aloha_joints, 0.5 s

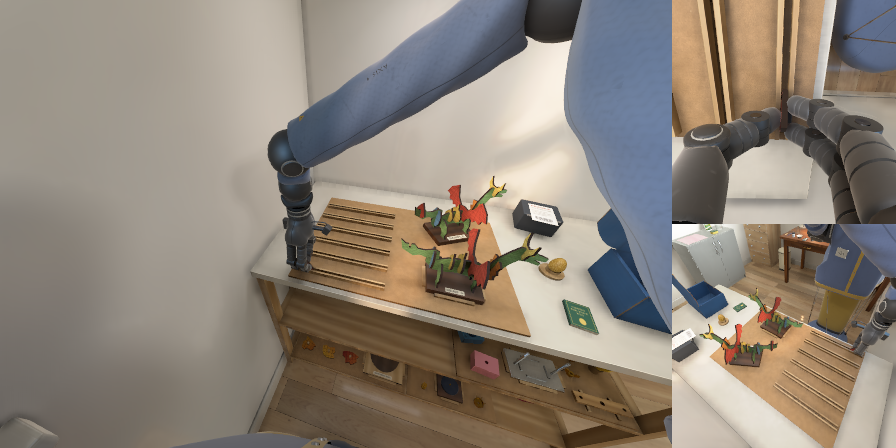R joints 122 -8 -115 109 -52 22 27, 544 249 52, -2 0 -100, -100 1 2, 3, tips 0 -13 178, 15 12 179, -15 12 179. Torso joints 573. Base. Camera 137 24 579, 73 23 -64, 29 -96 0
[2.126, -0.136, -2.014, 1.895, -0.904, 0.380, 0.470, 0.02, 0.000, -0.013, 0.178, 0.015, 0.012, 0.179, -0.015, 0.012, 0.179, 0.573, 0.000, 0.000, 0.000]

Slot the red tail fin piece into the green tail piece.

[2.191, -0.092, -1.945, 1.907, -0.951, 0.450, 0.585, 0.00, 0.000, 0.018, 0.160, 0.015, -0.012, 0.166, -0.015, -0.013, 0.166, 0.573, 0.000, 0.000, 0.000]
